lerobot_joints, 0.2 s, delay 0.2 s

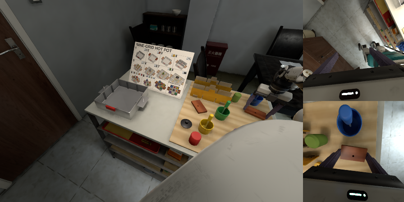R joints 67 83 -131 25 -29 65 3, 173 -815 27, 0 0 -100, -96 -27 0, 99. L joints -1 130 40 101 -40 110 -144, 302 321 496, 0 0 -100, 0 -100 0, 128. Torso joints 405. Base. Head -34 45. Camera 138 -47 576, 59 -40 -70, -57 -82 0
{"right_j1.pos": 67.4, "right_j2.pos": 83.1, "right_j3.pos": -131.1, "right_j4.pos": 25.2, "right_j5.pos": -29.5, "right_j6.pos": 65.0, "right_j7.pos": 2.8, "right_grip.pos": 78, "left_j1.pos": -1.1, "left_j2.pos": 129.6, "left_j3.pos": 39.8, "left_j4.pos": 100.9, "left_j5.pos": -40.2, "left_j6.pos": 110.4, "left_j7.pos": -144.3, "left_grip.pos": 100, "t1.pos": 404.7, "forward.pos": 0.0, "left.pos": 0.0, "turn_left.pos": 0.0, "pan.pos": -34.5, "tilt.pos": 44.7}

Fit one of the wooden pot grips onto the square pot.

{"right_j1.pos": 91.9, "right_j2.pos": 94.7, "right_j3.pos": -115.0, "right_j4.pos": 37.0, "right_j5.pos": -71.2, "right_j6.pos": 76.3, "right_j7.pos": 14.3, "right_grip.pos": 67, "left_j1.pos": -1.2, "left_j2.pos": 129.6, "left_j3.pos": 39.8, "left_j4.pos": 101.0, "left_j5.pos": -40.2, "left_j6.pos": 110.3, "left_j7.pos": -144.3, "left_grip.pos": 100, "t1.pos": 405.1, "forward.pos": -0.1, "left.pos": 0.0, "turn_left.pos": 0.0, "pan.pos": -34.4, "tilt.pos": 44.7}
